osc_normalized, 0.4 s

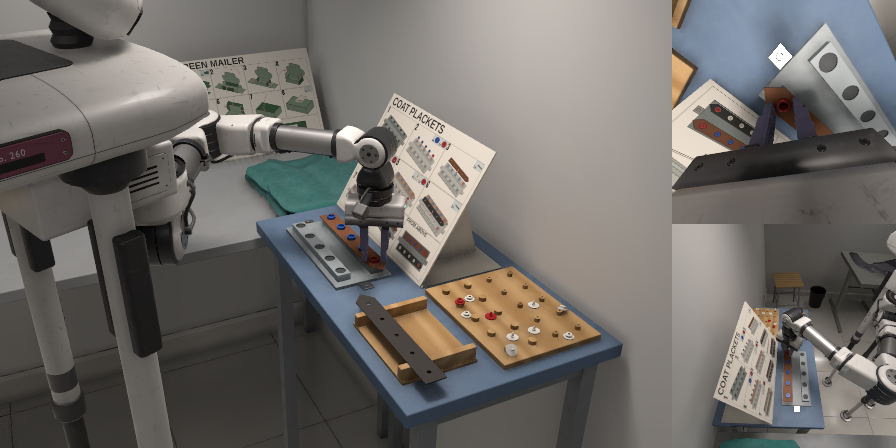R 668 -88 40, 0 0 -100, -60 80 0, 25. Camera -254 -898 741, 63 63 -46, 70 -71 -1

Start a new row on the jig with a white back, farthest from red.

[-0.007, -0.252, 0.200, 0.000, 0.002, 0.103, 0.54]
